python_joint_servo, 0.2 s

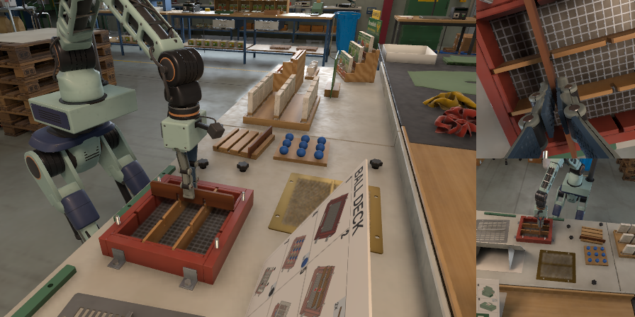R joints 22 47 10 79 -9 55 -23, 599 -154 82, 0 0 -100, 23 -97 0, 5. Torso joints 339. Base. Camera 1030 -649 500, -46 76 -46, 85 52 0
arm.servo_j([0.376, 0.820, 0.178, 1.372, -0.155, 0.967, -0.398])
arm.gripper.move(0.005)
torso.move(0.339)
base.move(0.000, 0.000, 0.000)

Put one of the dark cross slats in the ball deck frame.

arm.servo_j([0.373, 0.841, 0.173, 1.380, -0.159, 0.937, -0.396])
arm.gripper.move(0.000)
